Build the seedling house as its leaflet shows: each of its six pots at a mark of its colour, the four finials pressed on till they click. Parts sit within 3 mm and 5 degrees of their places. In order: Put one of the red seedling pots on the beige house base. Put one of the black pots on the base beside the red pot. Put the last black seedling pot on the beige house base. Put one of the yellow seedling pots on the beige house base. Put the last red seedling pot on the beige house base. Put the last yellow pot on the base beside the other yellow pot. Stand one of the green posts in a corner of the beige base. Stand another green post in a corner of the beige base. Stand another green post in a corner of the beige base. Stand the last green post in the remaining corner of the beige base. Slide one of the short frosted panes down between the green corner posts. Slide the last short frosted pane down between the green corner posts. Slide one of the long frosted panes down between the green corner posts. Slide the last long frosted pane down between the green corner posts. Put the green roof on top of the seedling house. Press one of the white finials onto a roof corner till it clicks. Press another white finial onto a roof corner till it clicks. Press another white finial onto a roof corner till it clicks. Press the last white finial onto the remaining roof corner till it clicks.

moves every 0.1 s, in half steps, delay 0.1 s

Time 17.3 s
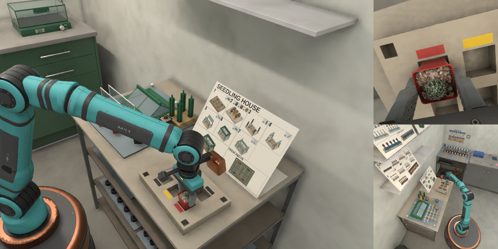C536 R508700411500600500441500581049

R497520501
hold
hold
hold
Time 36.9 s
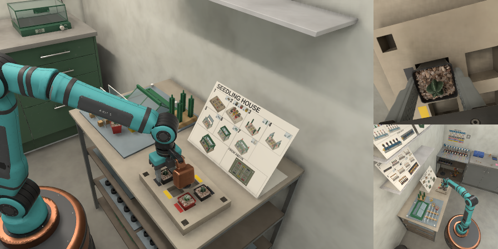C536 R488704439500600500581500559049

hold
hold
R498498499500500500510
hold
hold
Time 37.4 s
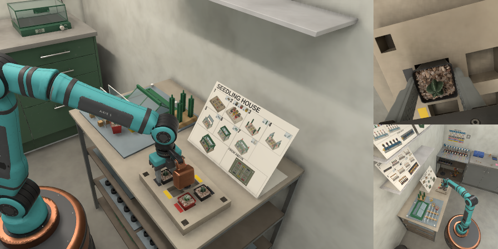C536 R488704439500600500581500559049

hold
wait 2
R497478501
R495454502
R487426517
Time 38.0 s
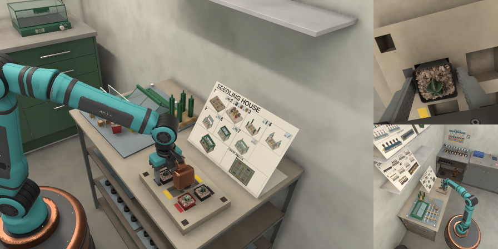C536 R488704439500600500581500559059

R477412536
R460424570500498500500
R444448601500496500500
R433476620500494500500
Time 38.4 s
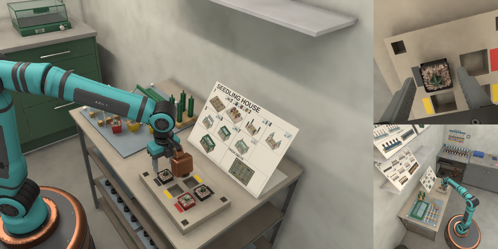C536 R485692444500600500581500559059

R427490628
R426500630500494500500
R426502632
R426504632502494501500
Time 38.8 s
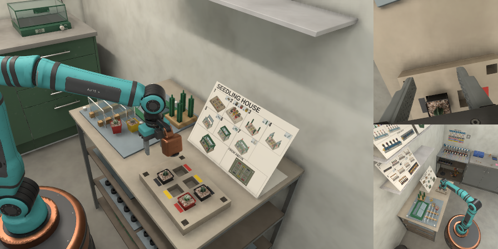C536 R475690464500600500579500561059

R426504632
R426504632502496501500
R426504632502496501500
R426504632502494501500
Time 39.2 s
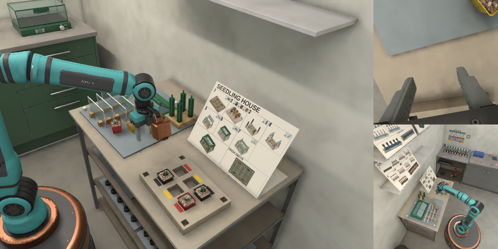C536 R463690485500600499577500563059

R428504631
R429504629503494499500
R432504622
R442502600
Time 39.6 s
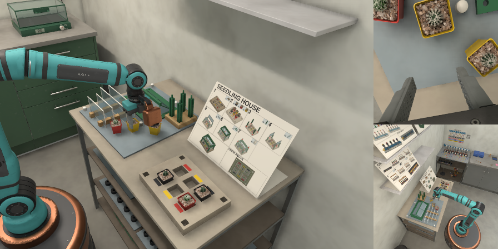C536 R452691506500600499576500566059

R457502573
R475500544
hold
hold
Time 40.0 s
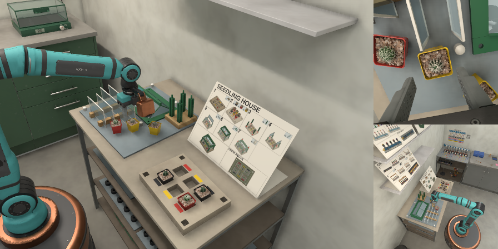C536 R444692520501600500575500566059

hold
hold
R498510499499498502500
R498520499
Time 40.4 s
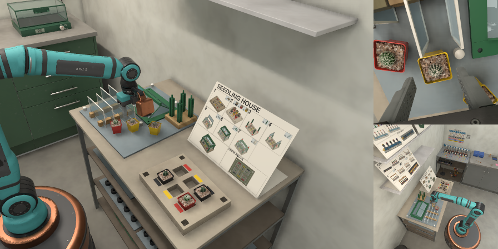C536 R444692521500600500575500566059

R498530499
R498532499
R498532499
R498532499
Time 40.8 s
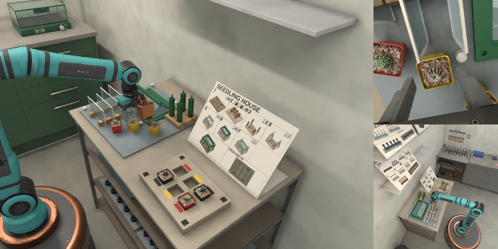C536 R444697521499600500574500567059

R498530499
R498528499
R498520499
hold
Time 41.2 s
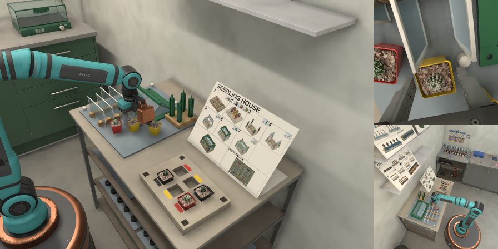C536 R444702521499600500574501567059

R498502499
hold
hold
R498498499501500498481
hold
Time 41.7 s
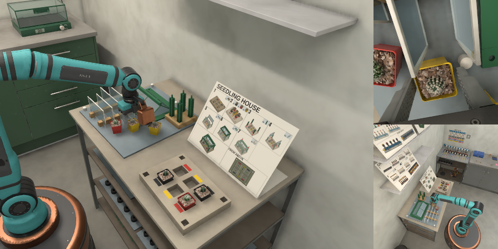C536 R444703521499600500574500567059

hold
R498498499500500500500
hold
hold
R498478499
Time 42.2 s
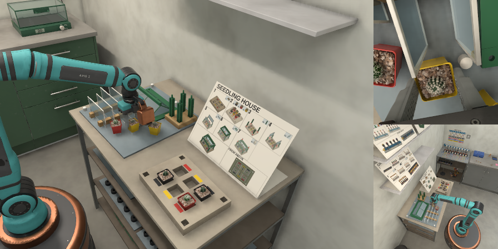C536 R444703521500600500574500567049

R498454499
R498416499
R500388496
R508374484
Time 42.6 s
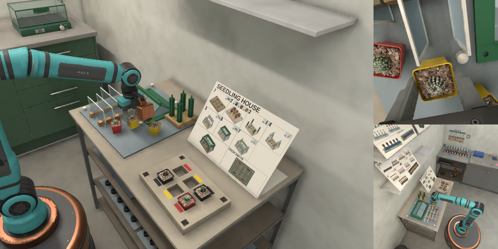C536 R444696521500600500574500567049

R518378464
R537408433
R552442402500502500500
R565474381500504500500
